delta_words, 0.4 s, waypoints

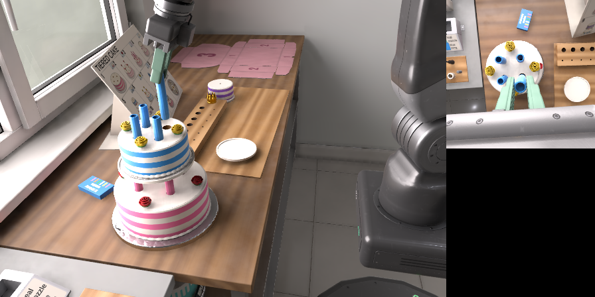R -141 274 716, -33 94 8, 23 0 97, 17. Base. Camera 612, -3 53 84, 100 6 0

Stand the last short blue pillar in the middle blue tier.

R down 28 close 6 B500500500
